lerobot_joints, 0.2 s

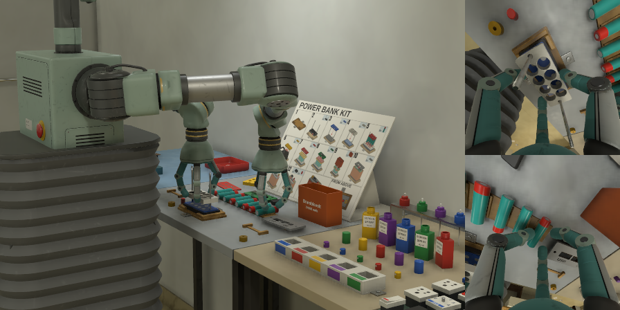R joints 95 25 -116 92 -109 78 -46, 520 -124 37, 0 0 -100, 0 -100 0, 31, tips 0 -23 146, 20 12 147, -20 12 147. L joints 79 15 -93 117 -138 110 67, 371 2 56, 1 0 -100, 100 0 1, 59, tips 0 39 147, 32 -19 146, -32 -19 146. Torso joints 346. Base. Camera -588 -1786 577, 50 84 -20, 86 -51 -1
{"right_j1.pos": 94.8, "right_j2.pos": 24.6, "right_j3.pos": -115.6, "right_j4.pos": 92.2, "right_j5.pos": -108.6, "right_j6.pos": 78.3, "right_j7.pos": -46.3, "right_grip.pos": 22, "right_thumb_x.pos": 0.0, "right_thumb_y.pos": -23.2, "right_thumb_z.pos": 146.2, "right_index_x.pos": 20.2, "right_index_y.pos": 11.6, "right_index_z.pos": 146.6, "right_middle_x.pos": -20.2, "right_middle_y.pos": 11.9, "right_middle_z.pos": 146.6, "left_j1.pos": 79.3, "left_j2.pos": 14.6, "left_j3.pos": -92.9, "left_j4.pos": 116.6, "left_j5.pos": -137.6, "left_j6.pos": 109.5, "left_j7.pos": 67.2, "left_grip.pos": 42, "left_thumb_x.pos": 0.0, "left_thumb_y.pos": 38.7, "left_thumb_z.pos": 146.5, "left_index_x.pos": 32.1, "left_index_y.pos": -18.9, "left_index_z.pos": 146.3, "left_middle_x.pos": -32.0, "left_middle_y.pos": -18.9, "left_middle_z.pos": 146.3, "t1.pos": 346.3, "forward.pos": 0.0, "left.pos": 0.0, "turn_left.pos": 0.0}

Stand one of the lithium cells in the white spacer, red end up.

{"right_j1.pos": 93.1, "right_j2.pos": 24.8, "right_j3.pos": -116.1, "right_j4.pos": 93.6, "right_j5.pos": -110.4, "right_j6.pos": 76.7, "right_j7.pos": -43.8, "right_grip.pos": 22, "right_thumb_x.pos": 0.0, "right_thumb_y.pos": -23.5, "right_thumb_z.pos": 146.3, "right_index_x.pos": 20.5, "right_index_y.pos": 11.5, "right_index_z.pos": 147.0, "right_middle_x.pos": -20.8, "right_middle_y.pos": 12.0, "right_middle_z.pos": 146.7, "left_j1.pos": 77.3, "left_j2.pos": 14.6, "left_j3.pos": -94.4, "left_j4.pos": 115.7, "left_j5.pos": -139.5, "left_j6.pos": 107.9, "left_j7.pos": 67.5, "left_grip.pos": 31, "left_thumb_x.pos": 0.0, "left_thumb_y.pos": 30.7, "left_thumb_z.pos": 144.6, "left_index_x.pos": 30.8, "left_index_y.pos": -13.8, "left_index_z.pos": 145.8, "left_middle_x.pos": -30.7, "left_middle_y.pos": -13.7, "left_middle_z.pos": 145.8, "t1.pos": 346.3, "forward.pos": 0.1, "left.pos": 0.1, "turn_left.pos": 0.0}
